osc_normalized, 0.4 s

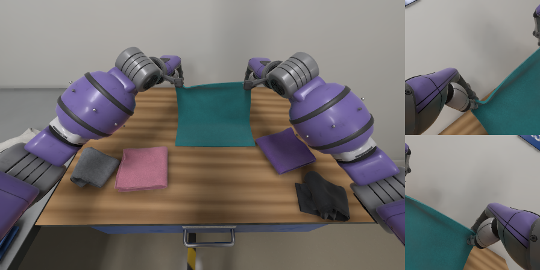R 658 -152 947, 42 7 -91, 91 4 42, 0, tips 14 39 125, 18 53 126, 4 52 126, -12 47 121. L 676 79 945, 39 -13 -91, -89 18 -41, 0, tips 14 -40 125, 21 -52 126, 5 -49 124, -13 -47 121. Base. Head 0 50. Camera 179 0 1254, 64 0 -77, 0 -100 0

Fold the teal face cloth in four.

[0.176, -0.016, -0.093, -0.001, -0.007, -0.026, 1.00, 0.000, 0.000, 0.000, 0.000, 0.000, 0.000, 0.000, 0.000, 0.000, 0.000, 0.000, 0.000, 0.177, -0.016, -0.091, 0.014, -0.006, 0.026, 1.00, 0.000, 0.000, 0.000, 0.000, 0.000, 0.000, 0.000, 0.000, 0.000, 0.000, 0.000, 0.000, 0.000, 0.000, 0.000, 0.000, 0.000]
